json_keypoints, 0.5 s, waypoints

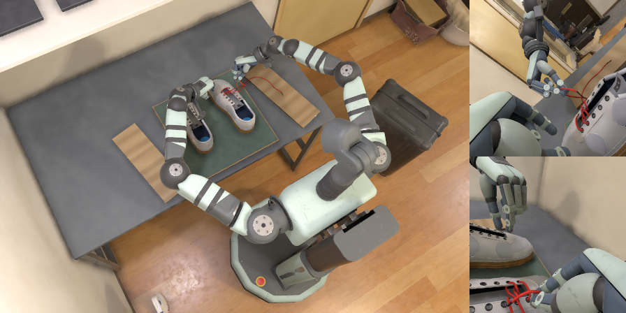R 621 -57 892, -34 51 -79, 77 63 8, 0, tips 12 35 105, 14 43 105, 6 37 56, -8 35 50. L 608 71 920, 7 -28 -96, -33 90 -29, 9, tips 12 -24 105, 13 -55 106, 5 -36 62, -8 -34 55. Base. Camera -35 455 2260, 26 -23 -94, -52 -85 6
{"right": {"points": [661.5, -118.1, 987.5, 613.6, -63.3, 891.6, 628.9, -50.6, 893.3], "thumb": [12.2, 35.4, 104.9], "index": [14.0, 42.7, 105.4], "middle": [5.5, 37.2, 55.7], "ring": [-8.5, 34.8, 49.8]}, "left": {"points": [598.6, 105.1, 1035.2, 602.7, 84.5, 916.1, 612.5, 58.2, 924.6], "thumb": [12.3, -23.6, 104.6], "index": [12.8, -54.8, 105.7], "middle": [5.1, -36.4, 62.3], "ring": [-8.4, -33.5, 55.3]}, "base": [0.0, 0.0, 0.000]}

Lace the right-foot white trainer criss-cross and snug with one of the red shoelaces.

{"right": {"points": [659.5, -111.6, 982.4, 611.6, -56.8, 886.4, 627.0, -44.1, 888.1], "thumb": [13.5, 42.7, 102.7], "index": [14.9, 36.2, 103.5], "middle": [5.5, 37.3, 55.6], "ring": [-8.5, 34.9, 49.7]}, "left": {"points": [598.7, 104.9, 1035.1, 602.7, 84.3, 916.1, 612.5, 58.1, 924.5], "thumb": [12.1, -24.0, 103.9], "index": [12.7, -54.6, 105.7], "ring": [-8.5, -33.8, 54.7]}}
